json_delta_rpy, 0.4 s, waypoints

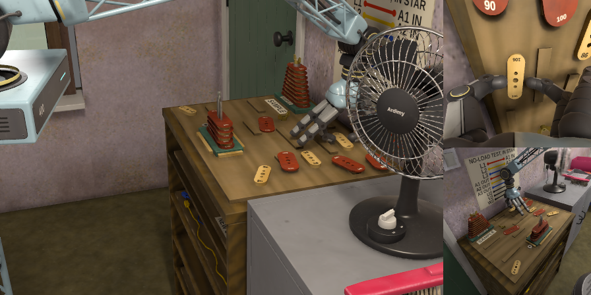R 854 321 19, -9 -1 -100, -99 -13 10, 34, tips 0 -30 158, 30 125 156, 0 27 160, -30 125 157. Camera 443 -1026 642, 6 90 -42, 100 -7 -1

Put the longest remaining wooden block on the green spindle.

{"arm": {"position": {"x": 0.4, "y": 0.1, "z": 0.0}, "grip": 0.10, "thumb": {"thumb_x": 0.0, "thumb_y": 11.9, "thumb_z": 0.1}, "index": {"index_x": 0.0, "index_y": 0.1, "index_z": 0.3}, "middle": {"middle_x": 0.0, "middle_y": -9.0, "middle_z": 0.0}, "ring": {"ring_x": 0.0, "ring_y": -1.0, "ring_z": 0.6}}}
